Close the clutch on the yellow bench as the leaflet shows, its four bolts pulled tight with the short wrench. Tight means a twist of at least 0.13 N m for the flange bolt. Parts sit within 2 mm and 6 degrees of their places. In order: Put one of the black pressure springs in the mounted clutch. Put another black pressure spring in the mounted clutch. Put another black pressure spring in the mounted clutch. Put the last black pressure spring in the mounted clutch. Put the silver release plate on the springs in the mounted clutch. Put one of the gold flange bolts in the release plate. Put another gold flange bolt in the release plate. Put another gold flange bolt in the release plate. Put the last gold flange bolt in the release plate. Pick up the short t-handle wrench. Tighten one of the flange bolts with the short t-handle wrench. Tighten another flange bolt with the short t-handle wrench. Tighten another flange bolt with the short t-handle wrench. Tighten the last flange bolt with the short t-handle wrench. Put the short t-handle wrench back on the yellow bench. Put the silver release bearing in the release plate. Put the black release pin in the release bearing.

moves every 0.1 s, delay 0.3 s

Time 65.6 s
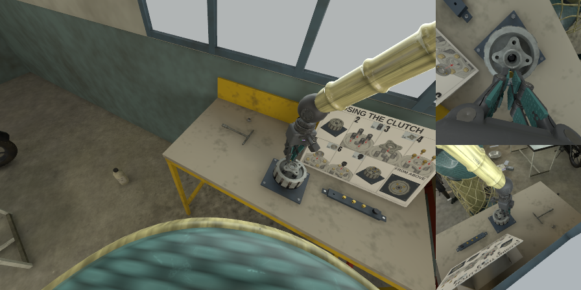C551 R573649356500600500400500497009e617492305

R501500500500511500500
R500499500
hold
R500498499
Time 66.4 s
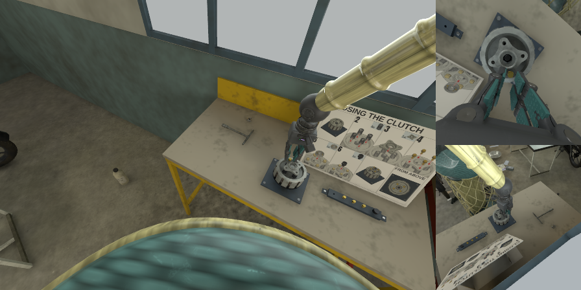C551 R574648356500600500403500524020e611489305

R533498482500496500500e529500477
R539513479500495500500e530507483
R541519478500494500500e527510485
R541519477499494499500e526510485
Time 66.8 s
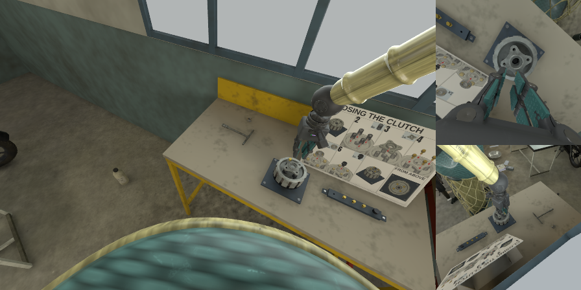C551 R581640352500600500402500521020e618484296

R540518477500495499500
R541518477500495500500
R541518477500494500500e526512483
R541519478500494499500e525512483
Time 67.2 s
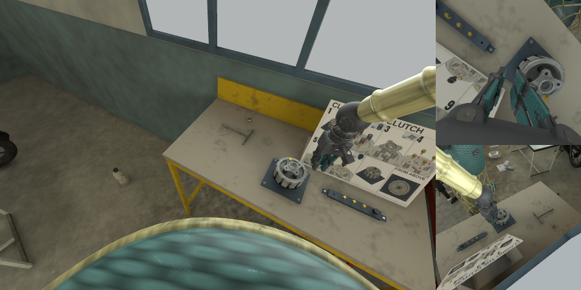C551 R599648343500600500401500513020e631488288

R541519478500495499500e523513483
R538519479499495499500e521513485
R526521485e513513498
R513523492500498499500e504513512
